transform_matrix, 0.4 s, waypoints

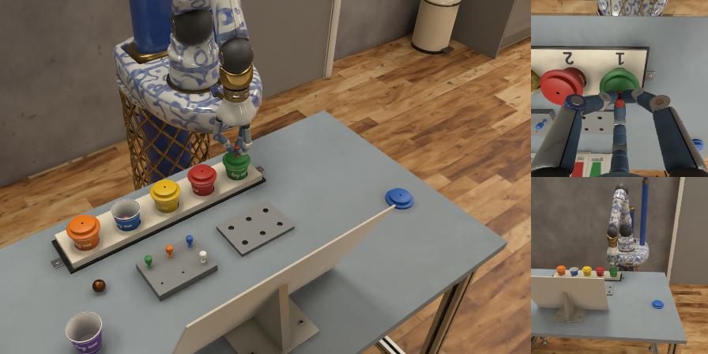R 379 -73 107, 1 0 -100, 48 88 0, 7, tips 0 -11 144, 10 6 144, -11 7 144. Base. Camera 1257 -663 949, -59 46 -66, 59 81 4
matrix: -0.877 0.481 0.009 0.379 0.481 0.877 -0.004 -0.073 -0.010 0.000 -1.000 0.107; gripper: 0.007; thumb: 0.000 -0.011 0.144; index: 0.010 0.006 0.144; middle: -0.011 0.007 0.144
base: 0.000 0.000 0.000

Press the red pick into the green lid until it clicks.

matrix: -0.877 0.481 0.005 0.378 0.481 0.877 -0.003 -0.073 -0.006 -0.001 -1.000 0.109; gripper: 0.026; thumb: 0.000 0.013 0.128; index: -0.022 -0.012 0.116; middle: 0.020 -0.013 0.117
